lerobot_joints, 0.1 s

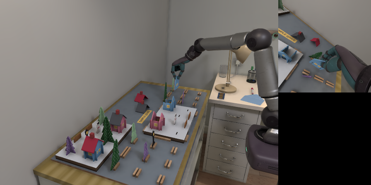R joints 20 22 -18 82 38 49 -53, 574 -244 178, 3 0 -100, 100 -1 3, 0, tips 16 39 124, 24 54 125, 6 52 126, -10 42 56, -22 41 51. Torso joints 541. Base. Camera 282 1044 631, 36 -85 -39, -92 -39 0
{"j1.pos": 20.2, "j2.pos": 22.4, "j3.pos": -18.1, "j4.pos": 81.5, "j5.pos": 38.0, "j6.pos": 49.2, "j7.pos": -52.8, "grip.pos": 0, "thumb_x.pos": 15.6, "thumb_y.pos": 39.3, "thumb_z.pos": 124.2, "index_x.pos": 23.7, "index_y.pos": 53.8, "index_z.pos": 124.9, "middle_x.pos": 6.2, "middle_y.pos": 52.4, "middle_z.pos": 125.7, "ring_x.pos": -10.1, "ring_y.pos": 42.0, "ring_z.pos": 56.3, "little_x.pos": -21.8, "little_y.pos": 40.8, "little_z.pos": 51.3, "t1.pos": 541.0, "forward.pos": 0.0, "left.pos": 0.0, "turn_left.pos": 0.0}

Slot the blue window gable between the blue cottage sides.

{"j1.pos": 10.7, "j2.pos": 17.9, "j3.pos": -17.6, "j4.pos": 87.9, "j5.pos": 32.5, "j6.pos": 42.6, "j7.pos": -43.6, "grip.pos": 0, "thumb_x.pos": 17.3, "thumb_y.pos": 56.7, "thumb_z.pos": 118.0, "index_x.pos": 21.7, "index_y.pos": 46.8, "index_z.pos": 122.7, "middle_x.pos": 5.8, "middle_y.pos": 43.1, "middle_z.pos": 121.0, "ring_x.pos": -10.5, "ring_y.pos": 41.5, "ring_z.pos": 56.4, "little_x.pos": -21.4, "little_y.pos": 40.8, "little_z.pos": 51.2, "t1.pos": 541.0, "forward.pos": 0.0, "left.pos": 0.0, "turn_left.pos": 0.0}
